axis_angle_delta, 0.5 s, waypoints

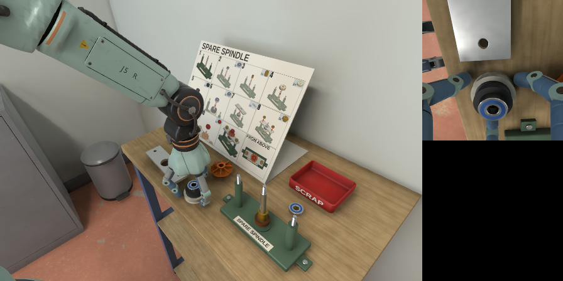R 390 -20 15, -1 0 -100, 81 -58 -1, 64, tips 0 -40 146, 34 20 146, -36 20 146. Base. Camera 183 -404 486, 47 65 -59, 77 -63 -9

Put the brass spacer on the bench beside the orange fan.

position: 0.2 -0.5 4.7; rotation: 0.01 0.01 1.00 2.0; gripper: 6.7; thumb: 0.0 -0.1 0.0; index: 0.3 0.1 0.1; middle: 0.0 0.1 0.0
base: 0.0 0.0 0.0
